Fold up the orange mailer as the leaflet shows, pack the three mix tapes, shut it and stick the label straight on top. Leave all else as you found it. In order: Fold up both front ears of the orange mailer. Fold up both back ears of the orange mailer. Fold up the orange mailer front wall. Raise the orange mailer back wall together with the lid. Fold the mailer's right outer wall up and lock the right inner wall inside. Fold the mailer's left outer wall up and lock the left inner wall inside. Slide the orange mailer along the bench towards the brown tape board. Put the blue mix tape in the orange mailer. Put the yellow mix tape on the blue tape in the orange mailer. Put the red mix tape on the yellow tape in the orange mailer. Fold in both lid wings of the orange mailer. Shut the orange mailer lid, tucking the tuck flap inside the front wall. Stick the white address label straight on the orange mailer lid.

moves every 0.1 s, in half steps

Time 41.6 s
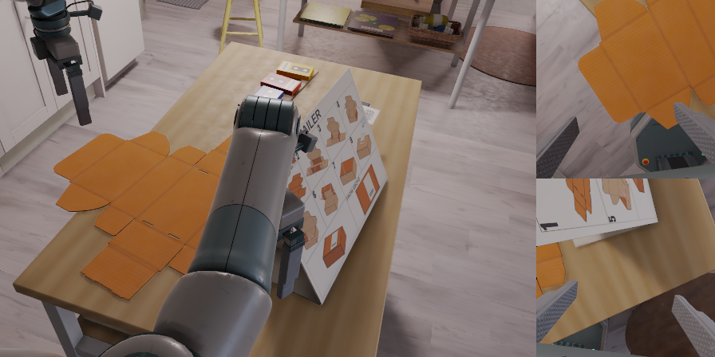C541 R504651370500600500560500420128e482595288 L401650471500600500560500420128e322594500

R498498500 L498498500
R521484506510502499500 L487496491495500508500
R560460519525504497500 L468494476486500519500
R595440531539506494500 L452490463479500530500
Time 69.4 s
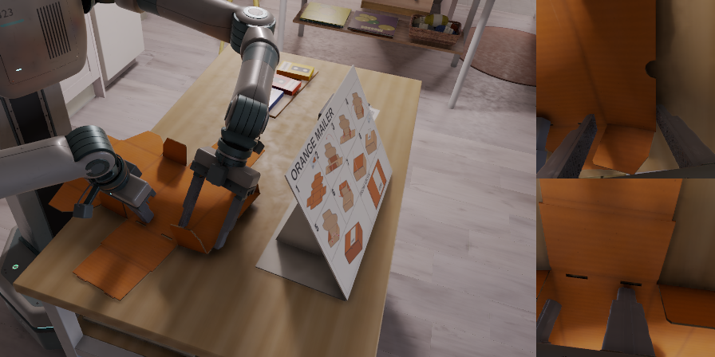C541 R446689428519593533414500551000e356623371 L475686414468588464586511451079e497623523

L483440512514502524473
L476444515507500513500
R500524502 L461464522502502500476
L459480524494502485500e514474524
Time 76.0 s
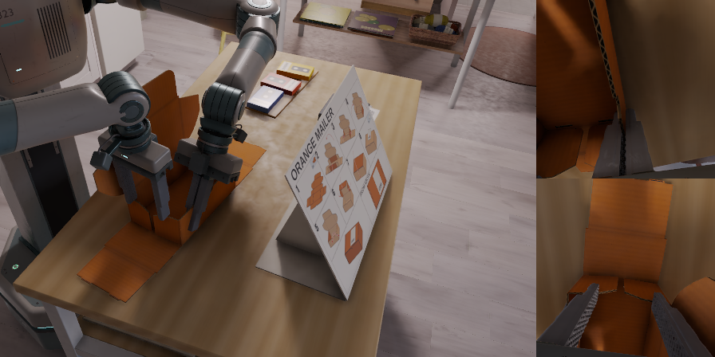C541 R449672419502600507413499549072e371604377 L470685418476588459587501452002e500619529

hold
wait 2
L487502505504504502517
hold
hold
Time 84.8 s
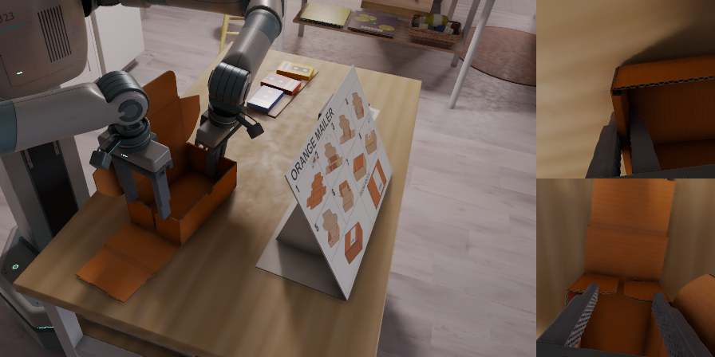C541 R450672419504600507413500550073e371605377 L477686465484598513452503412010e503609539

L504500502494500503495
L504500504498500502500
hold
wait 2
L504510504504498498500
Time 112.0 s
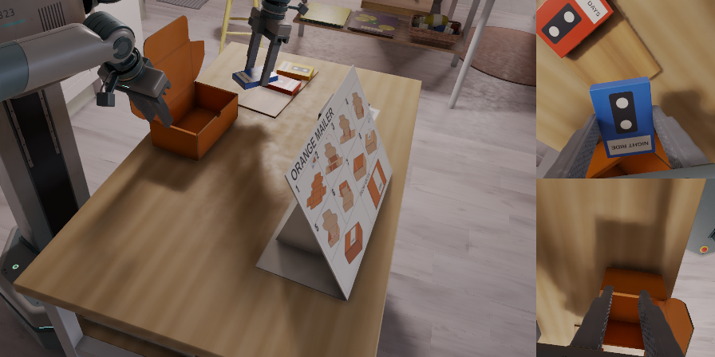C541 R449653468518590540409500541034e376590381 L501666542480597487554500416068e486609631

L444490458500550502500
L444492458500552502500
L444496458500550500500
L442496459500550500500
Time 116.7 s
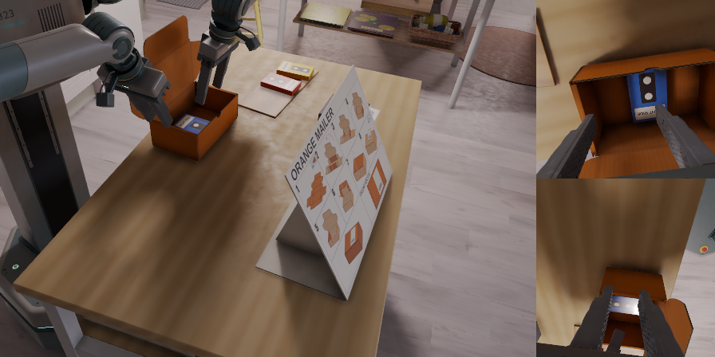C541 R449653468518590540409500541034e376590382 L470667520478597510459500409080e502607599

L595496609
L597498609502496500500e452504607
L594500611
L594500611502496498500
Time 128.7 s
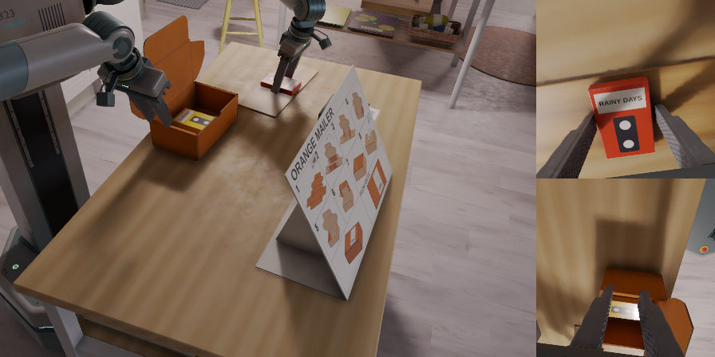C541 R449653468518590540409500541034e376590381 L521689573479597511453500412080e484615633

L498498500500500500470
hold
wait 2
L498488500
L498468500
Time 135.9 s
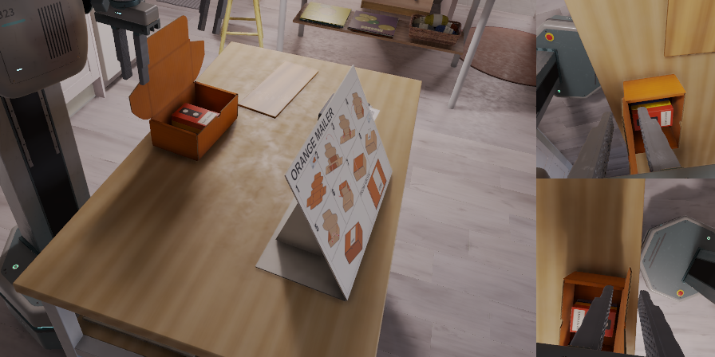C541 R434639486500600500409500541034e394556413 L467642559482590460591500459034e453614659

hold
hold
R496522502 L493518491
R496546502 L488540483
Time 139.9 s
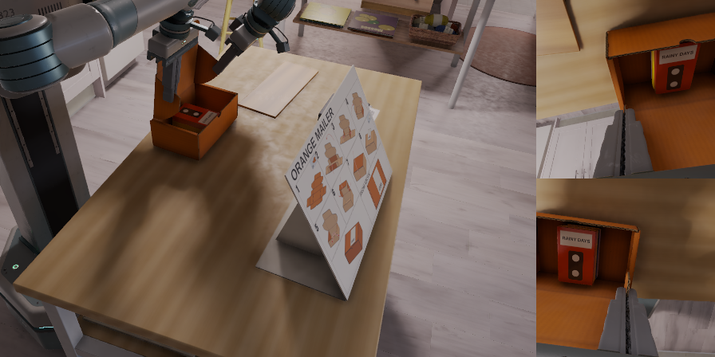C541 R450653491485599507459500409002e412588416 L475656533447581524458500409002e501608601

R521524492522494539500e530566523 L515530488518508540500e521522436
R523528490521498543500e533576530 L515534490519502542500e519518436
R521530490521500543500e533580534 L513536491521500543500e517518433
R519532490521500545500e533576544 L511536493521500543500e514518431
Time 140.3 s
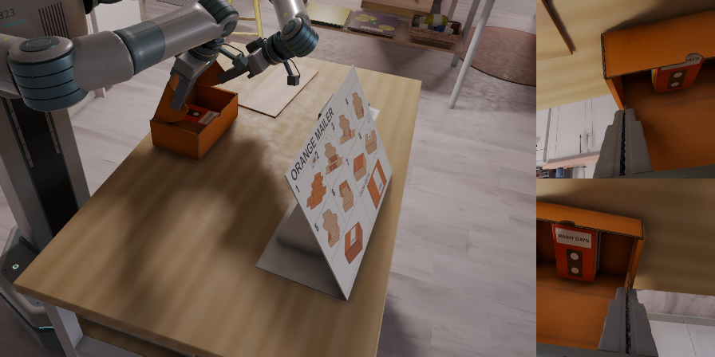C541 R455658489459589518462501408002e417598420 L478662531428561534456498410002e504611591

R515534492521500545500e535564552 L509538495521500543500e516518423
R513534491519500542500e534552558 L507536495520500540500e515506421
R509526495513500530500e525536547 L504526496515500528500e511498437
Re515520530 Le506492462
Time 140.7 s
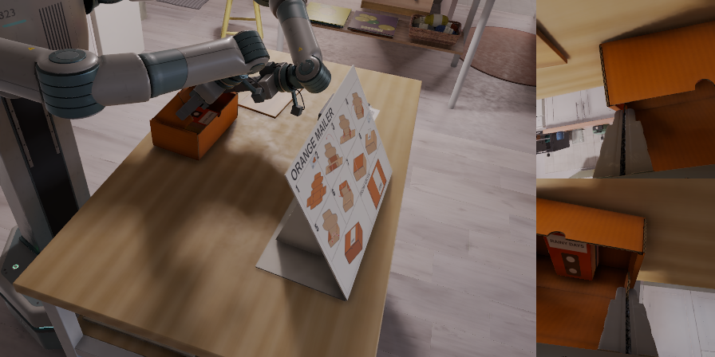C541 R457662488442577526461502408002e422607428 L479667530418541539456498410002e506613580

hold
L496498500500500500500
hold
hold
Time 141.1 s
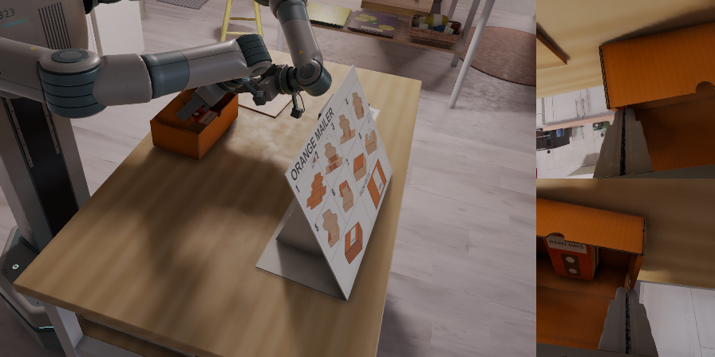C541 R457663488440576527462502408002e422607429 L480668530417539539456497410002e506612578

R496502500500502500512
hold
hold
hold
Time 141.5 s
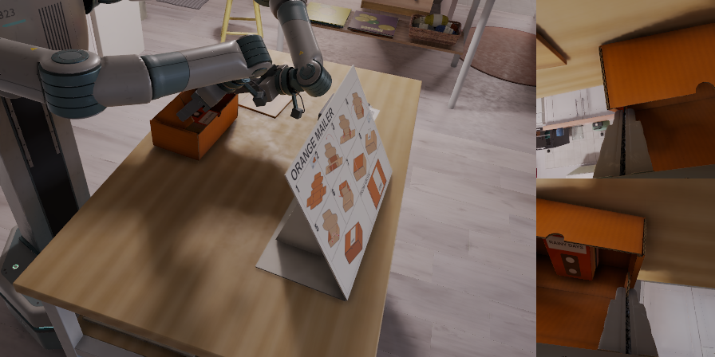C541 R457663488440575527461502408013e422607429 L480668530417539539456498410002e506612578

hold
hold
R502492496
R526462487e512460534
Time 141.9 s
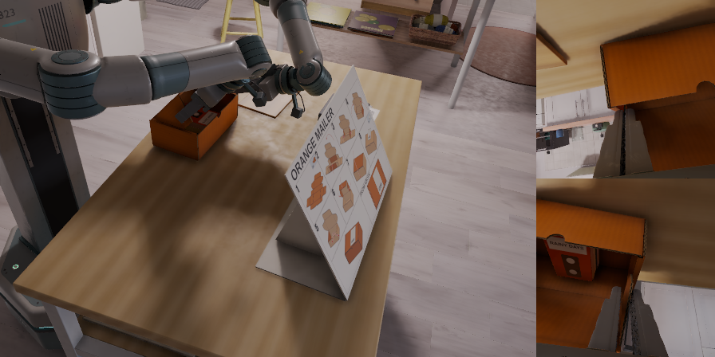C541 R458663488440575527461502408014e422608429 L480668530417539539456498410002e506612578

R547432473498502500500e516444552
R543428456492512499500e507440531
R524444444486526496500
R503464432480536496500
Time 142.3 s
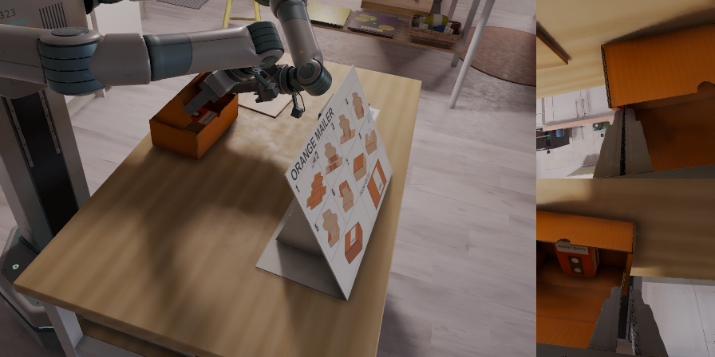C541 R464653481443577529454499411014e423599432 L480668530417539539456498410002e506612578

R494470427476542495500
R487466434476544495500
R486460448476546495500
R483450472476546495500
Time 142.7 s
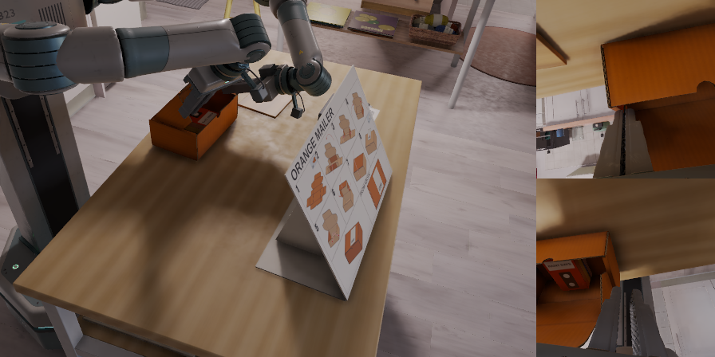C541 R463648471452582531434489426014e416591421 L480668530417539540456498410002e506612578

R480442498476544497500
R478438520476544497500e468426484
R478436532476544497500e468420495
R478438538476544495500
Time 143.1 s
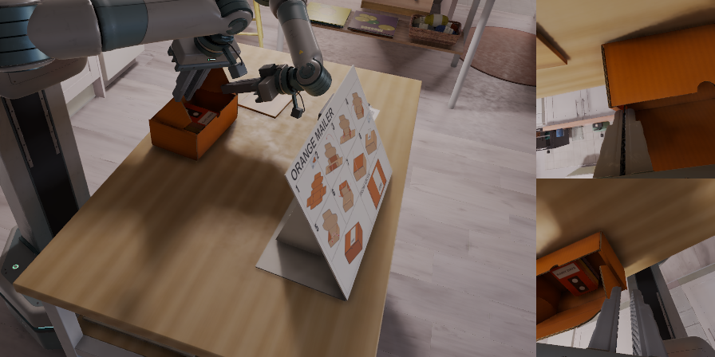C541 R460639474461587530418482446014e410580416 L480668530417539540456498410002e506612578

R480438538476544495500
R480438538476544495500
R480438538476544497540
R480440540478546498540
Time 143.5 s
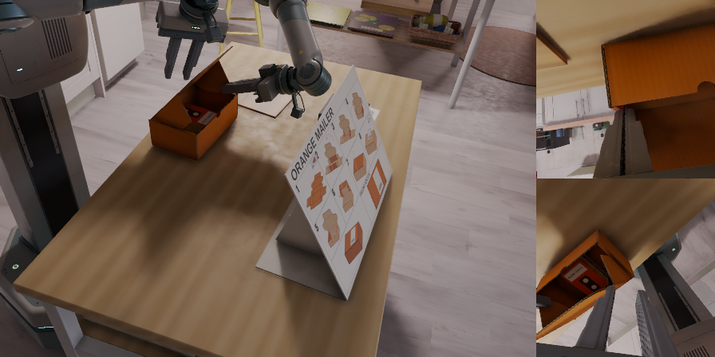C541 R457629480470592526407478470043e405566418 L480668530417539540456498410002e506612578

R479442542478546498540
R485456549478544496526e479426546
R492472555476544495500
R501498563476544495500
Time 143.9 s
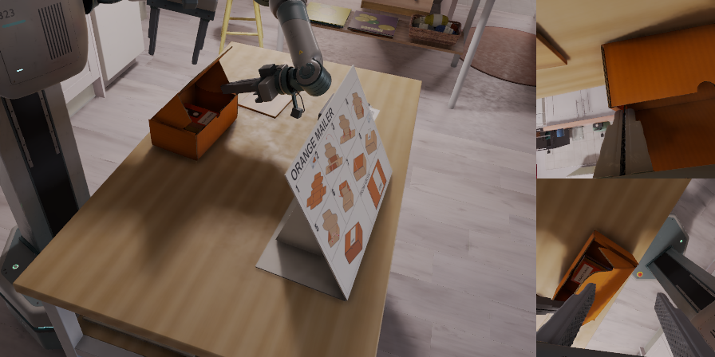C541 R456623488478595520402478497080e401554424 L480668530417539540456498410002e506612578

R507518563476544495500
R514532560476544495500
R514538558476544495500
R516538560476544495500
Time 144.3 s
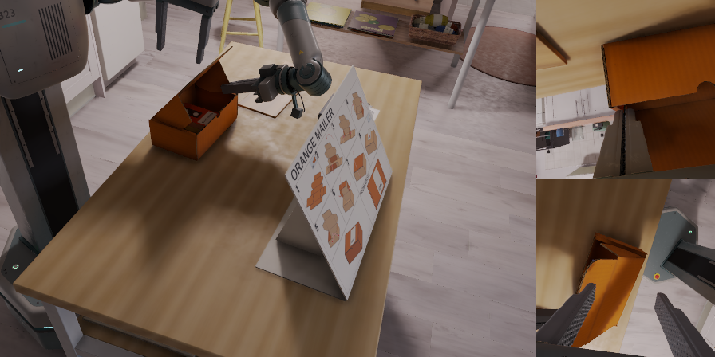C541 R458627496483598513404481520080e402547436 L480668530417539540456498410002e506612578

R516540556477542493500
R530548536481532490500e520490575
R541558509486518484500
R545570491
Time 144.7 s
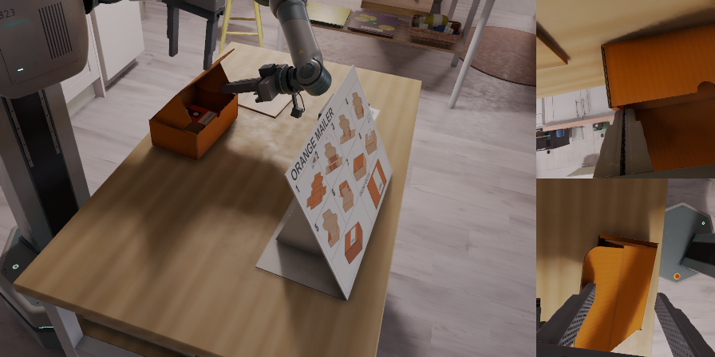C541 R462634503490599504409489540080e405545448 L480668530417539539456498410002e506612578

R536578486
R521582490
R504582496
R487572505502500502500
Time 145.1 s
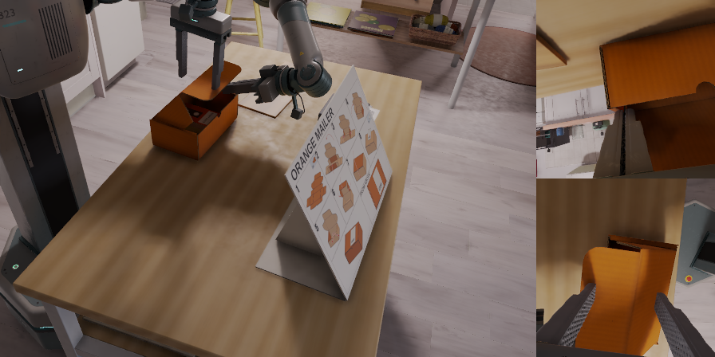C541 R467648501493600503409493541080e409550449 L480668530416538540456497410002e506612578

R477558510503498506491
R473544511505498511500e521532496
R475532509508498515483e521534494
R477522510508500517500e521538492
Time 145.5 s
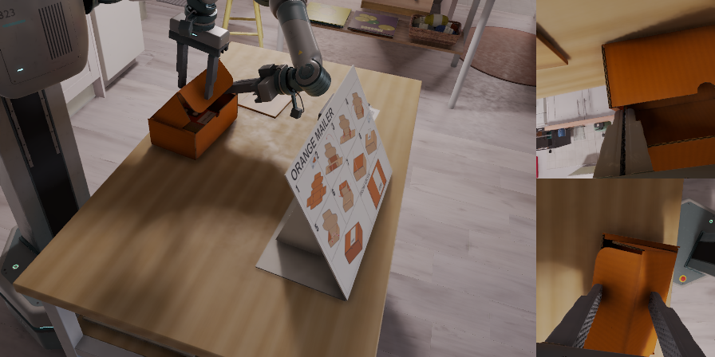C541 R464655503488599505410487541063e412554448 L479668530417539540455498411002e506612578

R481514508510500517491e521540488
R485510504508500515500
R492510501507498511500
R494508499503498506500
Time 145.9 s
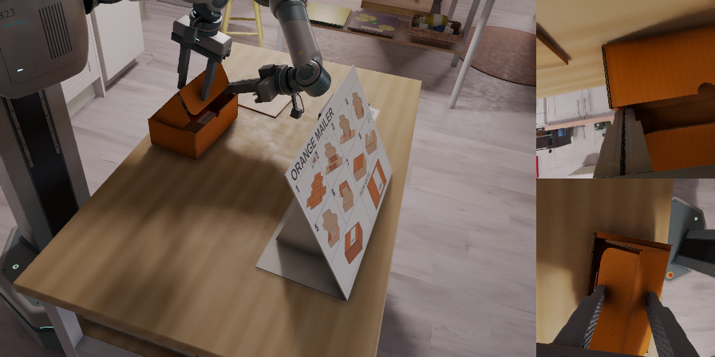C541 R462656503480598509411478540054e414558447 L480668530417539540455498411002e506612578

L498496498500498500512
hold
hold
hold
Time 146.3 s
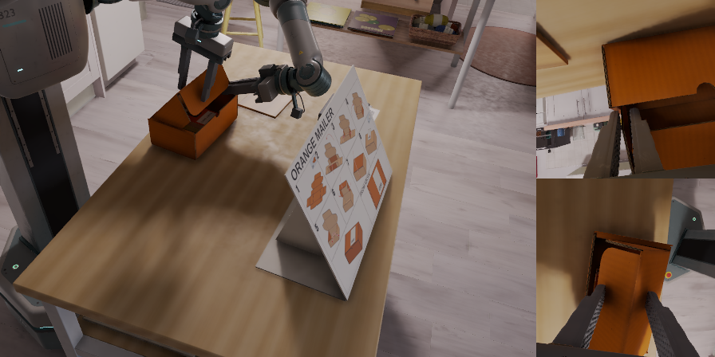C541 R463656503480598509411478540055e414559447 L480668530417539540456498410014e506612578

L502494496498496500500
Re504508498 L532480481496486496500e501478490
L566466471495474491500e499456490
L576470490496470485500e497454512
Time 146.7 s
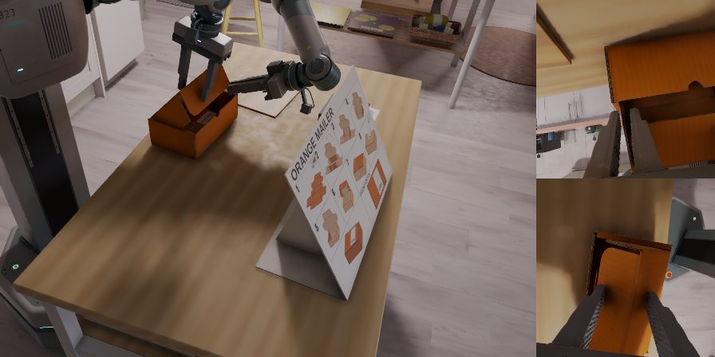C541 R463656503480598509411478540055e414559447 L486665527415542532463498407014e506609577

L558484524496470481500e492466551
L506498553498474480500e483476597
L457504564498476480486e474484626
L412508555498476480500e465488637
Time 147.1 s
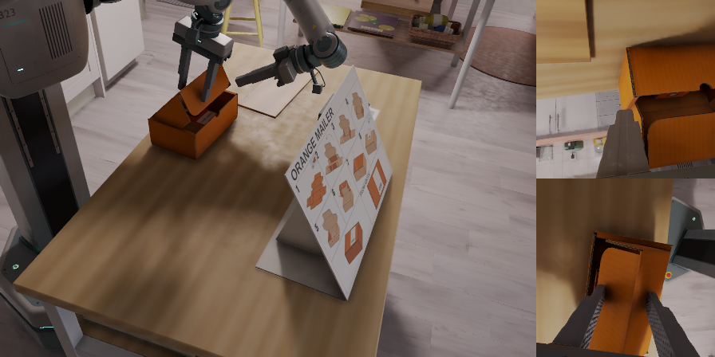C541 R463656503480597509411478540055e415559447 L487665535416551519477500403000e504604590

L389514538498478482500e465498621
L409530518498484486500e475508578
L441546504e491516531
L474540497
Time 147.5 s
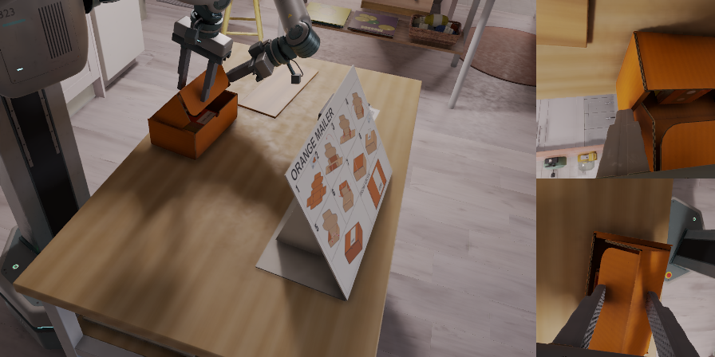C541 R462657503480598509411478540055e415559446 L474669538419557512485500401000e499604605

L488526497
hold
hold
hold
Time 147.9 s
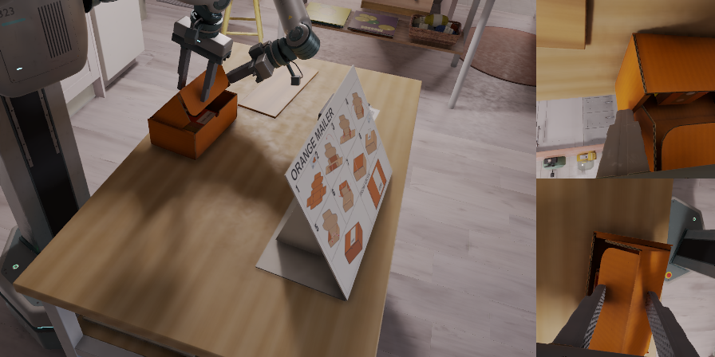C541 R462657503480598509411478540054e415559446 L474670538418557511486499401000e500604605

hold
R500510498503502506496
R504520496507506513500
R507532495510506521500
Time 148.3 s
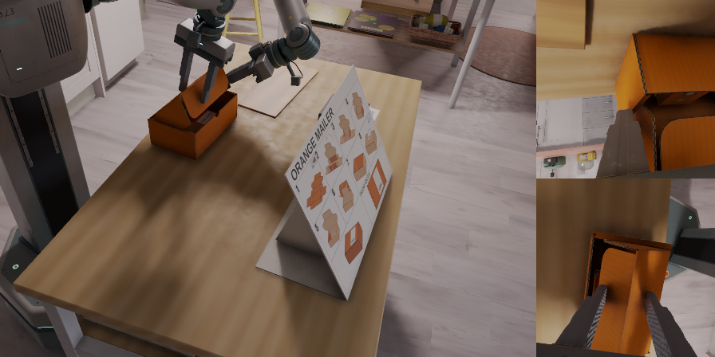C541 R463658503476596511413474541051e416561446 L474670538418557511486499401000e500604605

R509538495513504528500
R511542495517502532500
R509544495516500534500e544620503
R504534496513500526500
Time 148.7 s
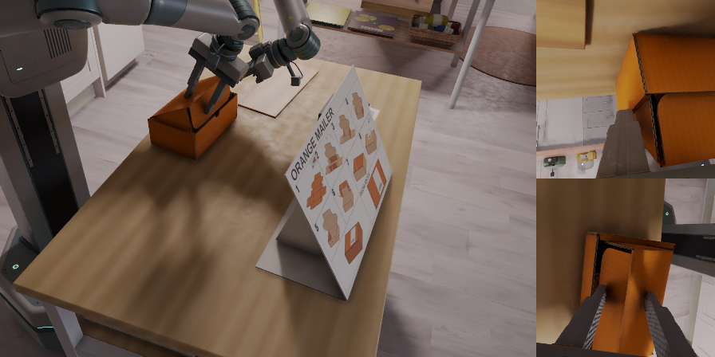C541 R465664502460590519419456540051e422576446 L474670538418556512486499401000e500605605

hold
hold
hold
hold
hold
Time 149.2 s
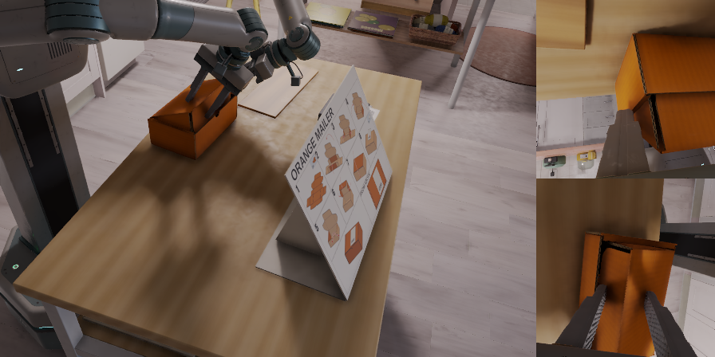C541 R466665502456588521421452539051e424582446 L474670538418556512486499401000e499605605

R504506496497498494511
R515510492494498485527
R519516488487498472500
R522520486484500466500
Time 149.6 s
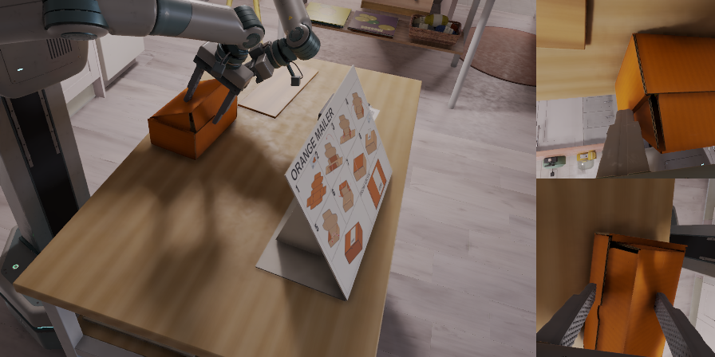C541 R468667501464592517417460540079e424581446 L474670538418556512486499401000e499605605

R515528490487500470500
R511538491
R507540493e507526493
R503536494e509538489
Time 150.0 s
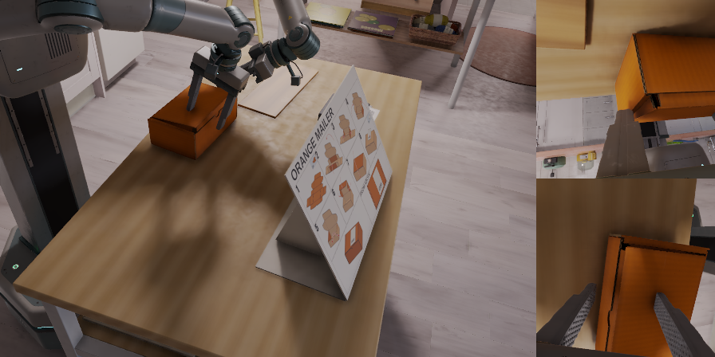C541 R470673500473595513414470541079e422578445 L474670538418557511486499401000e499605605

R500524496e509534491
hold
hold
hold
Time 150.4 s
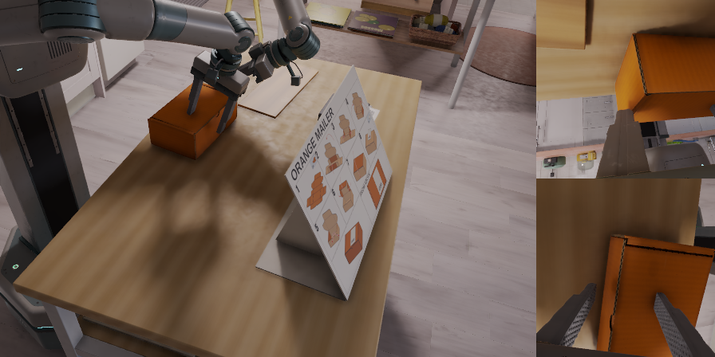C541 R470675500473595513414470541079e423581443 L474670538418557511486499401000e499605605

hold
R498476496500496498500 L498482496504494500500
R501452494500492496500 L505448492506490505500
R502432486503482490500 L513424493511480513500e495482510
R501426476504474486460 L517416496514472522500e492484515
